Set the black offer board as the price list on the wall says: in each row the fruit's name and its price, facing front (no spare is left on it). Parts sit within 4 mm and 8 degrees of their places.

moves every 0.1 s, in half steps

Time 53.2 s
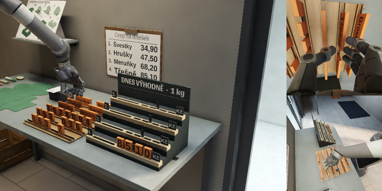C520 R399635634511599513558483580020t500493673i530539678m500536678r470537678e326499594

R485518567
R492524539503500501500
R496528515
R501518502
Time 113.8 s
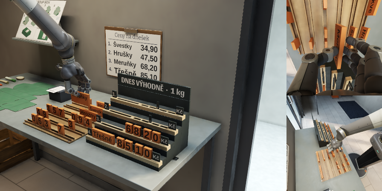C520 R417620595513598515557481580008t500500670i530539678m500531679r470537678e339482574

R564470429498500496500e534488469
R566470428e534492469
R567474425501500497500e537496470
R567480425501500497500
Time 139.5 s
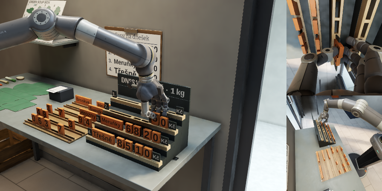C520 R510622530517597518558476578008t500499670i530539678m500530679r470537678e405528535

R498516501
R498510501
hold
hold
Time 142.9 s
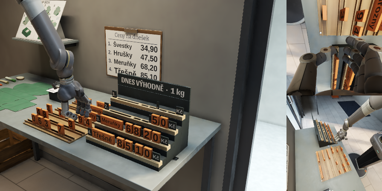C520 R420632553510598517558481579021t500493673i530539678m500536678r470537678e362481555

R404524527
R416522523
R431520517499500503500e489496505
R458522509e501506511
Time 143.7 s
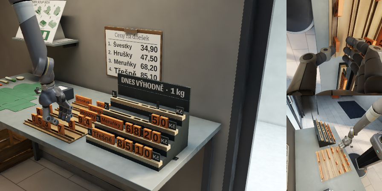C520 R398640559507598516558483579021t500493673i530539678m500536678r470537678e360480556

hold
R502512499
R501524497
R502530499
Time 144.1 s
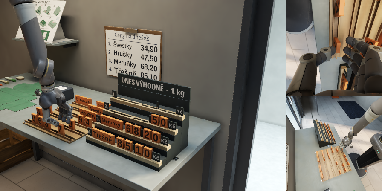C520 R398642559507598516558483579021t500493673i530539678m500536678r470537678e362482557

R500528500
R500522500
R500516500
R500510500
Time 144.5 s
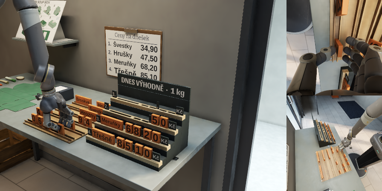C520 R398648559507598516558483579021t500493673i530539678m500536678r470537678e366486559

hold
hold
hold
Rt500507496m500498501
hold
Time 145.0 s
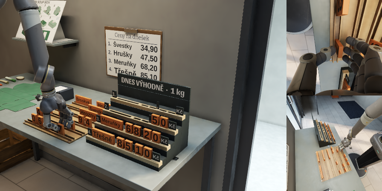C520 R398649559507598516558483579020t500494673i530539678m500536678r470537678e366486560

Rt500507497
Rt500504498m500497500
Rm500496500
hold
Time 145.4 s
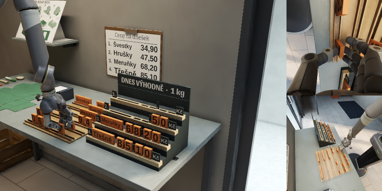C520 R398649559507598516558483579010t500500669i530539678m500533679r470537678e366486560

Rm500496500
Rm500496499
Rm500496499
Rt500500501
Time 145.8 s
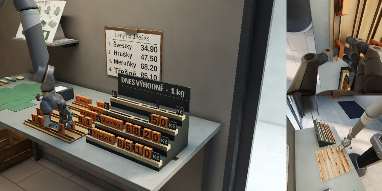C520 R398649559507598516558483579008t500500669i530539678m500531679r470537678e366486560

hold
Rt500500501
R500498500
R500484500
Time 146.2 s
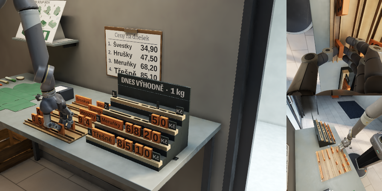C520 R398648559507598516558483579009t500499671i530539678m500531679r470537678e366486559

R502466499
R512446497
R526434495
R544434491
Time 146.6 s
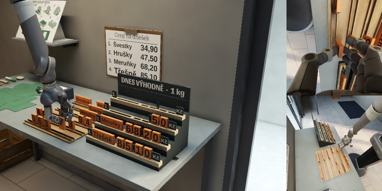C520 R401637558508598516558482579009t500499671i530539678m500531679r470537678e359478554

R560442487500500500500
R577450484
R586458482
R592466479502500499500e522516505
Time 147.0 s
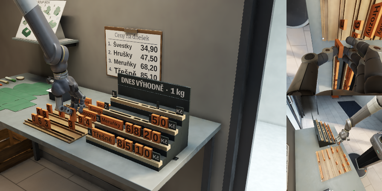C520 R417626555508598516558482579009t500499671i530539678m500531679r470537678e357476553

R594472479e531520505
R595474480
R595476480501500497500
R595478480
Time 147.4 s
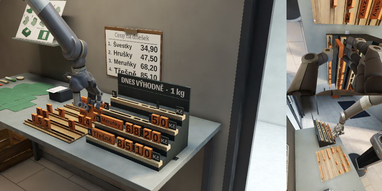C520 R438620550508598517558481579009t500499671i530539678m500531679r470537678e365482553

R594478479
R594478479502500499500
R595476480503500497500e547536492
R595476480e547540492
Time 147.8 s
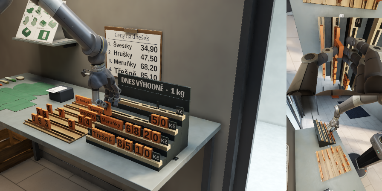C520 R459615546509598519558480579009t500499671i530539678m500531679r470537678e375489552

R595478480e551542485
R596480480e552546480
R596482480504500498500e554552475
R594488479
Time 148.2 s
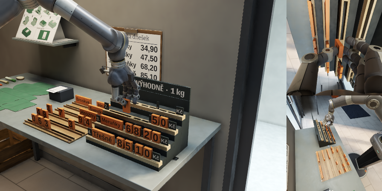C520 R478610542509598519558479579009t500499671i530539678m500531679r470537678e387500548

R590498480
R575512485
R555524490
R529530495
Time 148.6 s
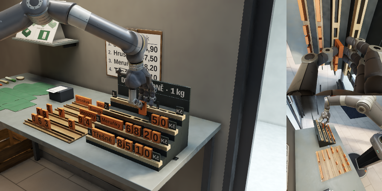C520 R497612538509598520558479579009t500499671i530539678m500531679r470537678e399515541

R511530499
R502518499
hold
R498500501501500497500
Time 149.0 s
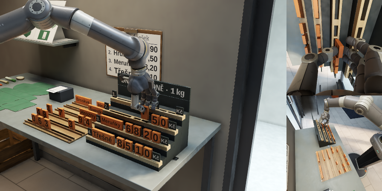C520 R499617538509598520558478579009t500499671i530539678m500531679r470537678e400517540

hold
hold
R504506500495500504500
R507512501490500507500
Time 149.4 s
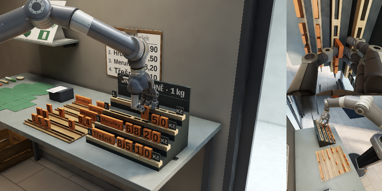C520 R499617538510597520558478579009t500499671i530539678m500531679r470537678e400518540

R507516501
R503516501496500502500
R499514498
R500518500
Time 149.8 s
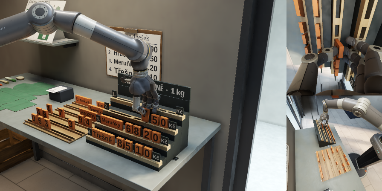C520 R500620538507599515558484580009t500499671i530539678m500531679r470537678e402522541

R500520500
R500518500
hold
hold
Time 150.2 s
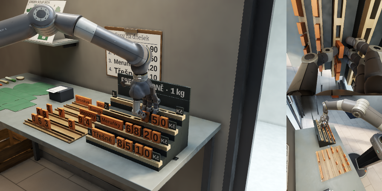C520 R500624538507599515558484580009t500499671i530539678m500531679r470537678e402524541

hold
R500500500
Rt500495503m500503500
Rt500493503
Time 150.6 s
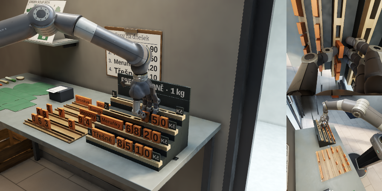C520 R500624538507599515558484580011t500497672i530539678m500532679r470537678e402524541

Rt500493503
Rt500496502m500503500
Rt500499500
Rt500501499m500502500
Rm500502500
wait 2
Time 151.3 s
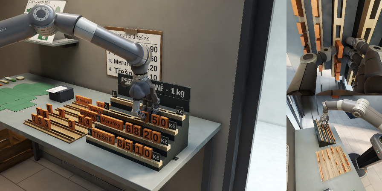C520 R500624538507599515558484580019t500493673i530539678m500536679r470537678e402524541

hold
R498484501
R495468503
R477460513e481464520
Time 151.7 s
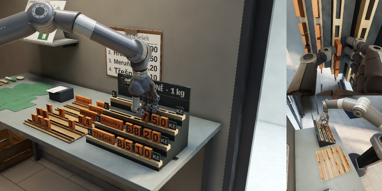C520 R499619538507599515558483579020t500494673i530539678m500536679r470537678e401522541

R456464525e466448536
R434472539e450432545
R418484547e440428547
R409494551500500500500e436432547
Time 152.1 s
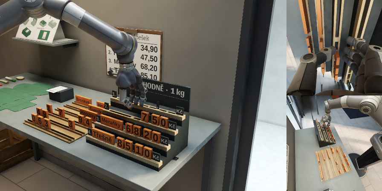C520 R483614547508598516558483579020t500494673i530539678m500536679r470537678e391507551

R409498551e434440544
R409500551498500501500
R409500551497500499500
R409500551
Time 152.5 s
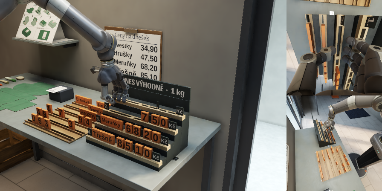C520 R463614558510598515558482579020t500494673i530539678m500536679r470537678e376494559

R409500551
R412502552e434464524
R411504550498500501500e436468523
R413514549e440474519
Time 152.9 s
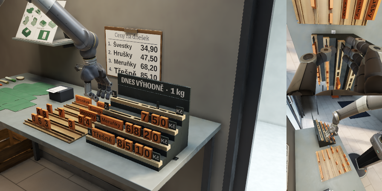C520 R443615570510598514558483579020t500494673i530539678m500536679r470537678e361485564

R418526547500498500500e453484517
R435548537
R455566527500500500500
R472580515
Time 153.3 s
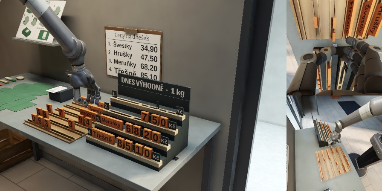C520 R430627577510598514558482580020t500494673i530539678m500536679r470537678e356485568

R483582510
R491566504
R498544501
R499522498
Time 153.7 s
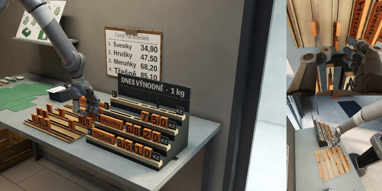C520 R428640578510598514558483580020t500494673i530539678m500536679r470537678e363492570

R499506498
hold
hold
R500512500
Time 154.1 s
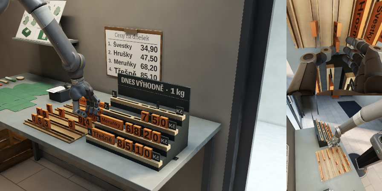C520 R428640578510598514558482580020t500494673i530539678m500536679r470537678e363492570

R502524499e512516508
R502528499
R500526500
R500522500
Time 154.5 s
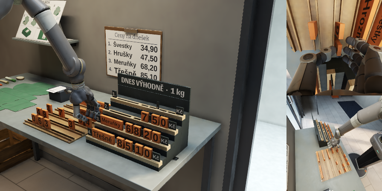C520 R428647578510598514558482580020t500494673i530539678m500536679r470537678e367496571

R500516500
R500508500
R500502500
hold
hold
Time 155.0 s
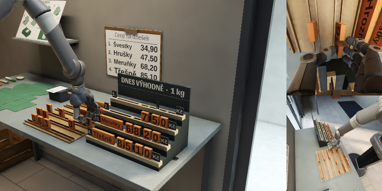C520 R428648578510598514558482580020t500494673i530539678m500536679r470537678e368497571

Rt500507496m500497500
hold
Rm500497500
Rm500497500
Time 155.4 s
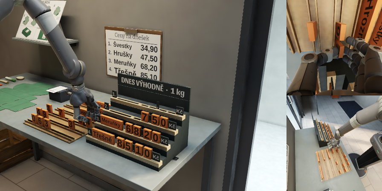C520 R428648578510598514558482580011t500499670i530539678m500534679r470537678e368497571

Rm500497500
Rm500497500
Rm500497500
Rm500497500
Rm500496499
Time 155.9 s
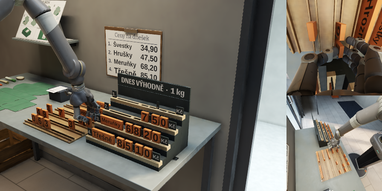C520 R428648578510598514558482580009t500500669i530539678m500532679r470537678e368497571

Rm500496499
Rt500500501m500495499
Rt500501501
R500498500
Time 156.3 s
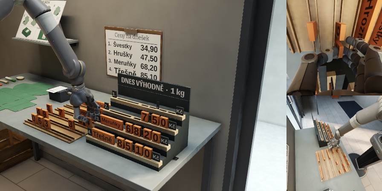C520 R428648578510598515558482580008t500499670i530539678m500530679r470537678e368497571

R500484500
R500464500
R500436500
R500414500
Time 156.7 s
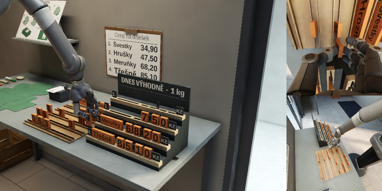C520 R428640578510598515558482580008t500499671i530539678m500530679r470537678e363492570

R505406496500500500500e447452489
R514408491e452460487
R530420484
R547434474
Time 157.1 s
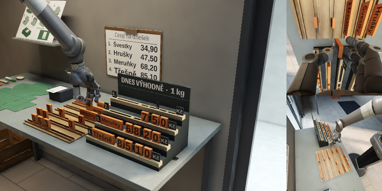C520 R431620576511598515558481580008t500499671i530539678m500530679r470537678e354483566

R567448464500500500500
R581458456
R586466452502500499500
R589472450e552522483
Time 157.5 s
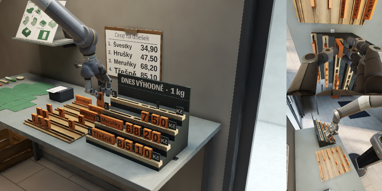C520 R448610567511598515558481579008t500499671i530539678m500530679r470537678e361484561

R591480449502500499500e557530485
R592484451503500497500e561534479
R592488451
R589490450
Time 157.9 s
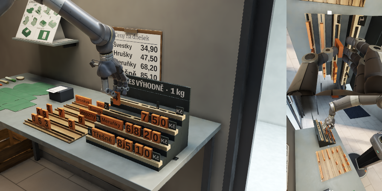C520 R469606556512598517557480579008t500499671i530539678m500530679r470537678e374491557

R587498451502500499500
R585510454504500498500
R570526461
R549538473
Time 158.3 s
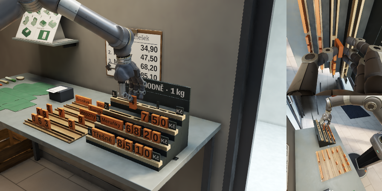C520 R485608547512598518557479579008t500499671i530539678m500530679r470537678e389503549

R526540486e523536498
R507536497e511522506
R501522502
hold
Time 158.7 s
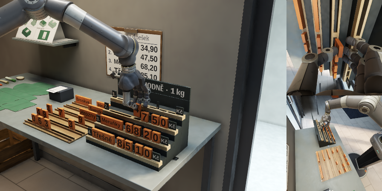C520 R490616544512598518557478579008t500499671i530539678m500530679r470537678e393509548

hold
R498498501499500498500
hold
hold
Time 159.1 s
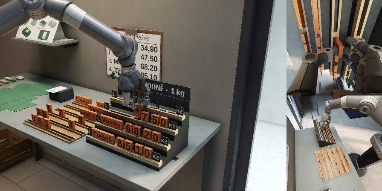C520 R490616544513597518557478579008t500499671i530539678m500530679r470537678e392508549

R503506501495500504500
R503512503490500507500
R502516504
R499516503
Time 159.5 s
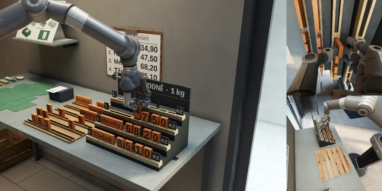C520 R491618544510599514558483580008t500499671i530539678m500530679r470537678e394512550

R499516498
R499516498
R500518500
R500516500
